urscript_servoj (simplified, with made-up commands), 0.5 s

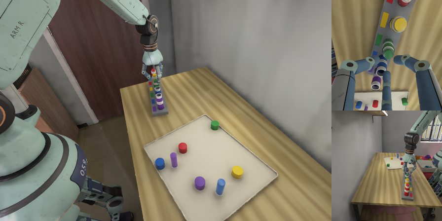R joints -36 44 85 -4 47 58, 459 338 128, -1 0 -100, 94 -35 -1, 34, tips 0 -25 146, 21 12 147, -22 12 147. Torso joints 310. Base. Camera 328 -394 551, 16 74 -66, 95 -30 -11
servoj([-0.6217, 0.7666, 1.4901, -0.0640, 0.8173, 1.0170])
rq_move(195)
set_thumb([0.000, -0.025, 0.146])
set_index([0.021, 0.012, 0.147])
set_middle([-0.022, 0.012, 0.147])
set_torso([0.310])
set_base([0.000, 0.000, 0.0000])

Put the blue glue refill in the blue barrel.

servoj([-0.4323, 0.6498, 1.7112, -0.0515, 0.7077, 0.8242])
rq_move(194)
set_thumb([0.000, -0.025, 0.147])
set_middle([-0.022, 0.013, 0.147])
set_base([0.000, 0.000, -0.0001])
